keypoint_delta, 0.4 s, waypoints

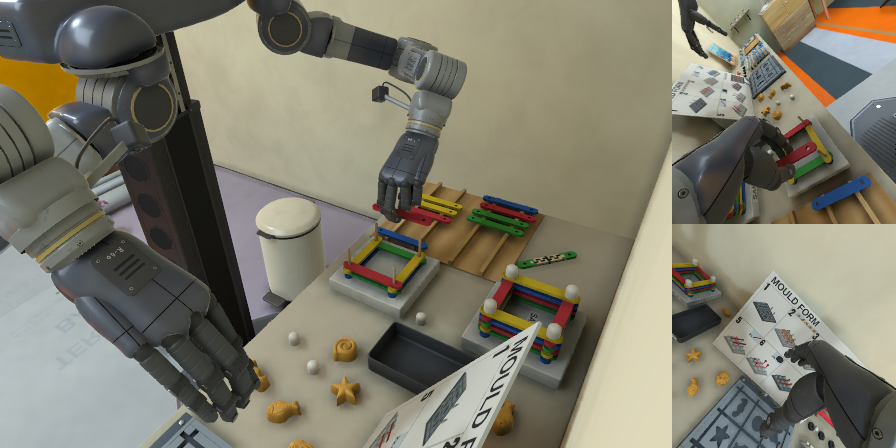R -153 344 280, 0 100 0, 90 0 -43, 96, tips 15 -12 123, 21 106 124, 4 106 125, -13 107 122, -28 104 102. L 76 487 711, 0 100 0, 59 -1 81, 14, tips 15 -33 125, 24 -61 126, 7 -62 125, -9 -41 65, -22 -39 58. Base. Camera 1397, -4 58 81, 100 7 0

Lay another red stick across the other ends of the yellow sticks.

R501499500501501500501501500 L495506500495500496501500504t500498500i500502500m500501500r500501501l500501500 B500500500
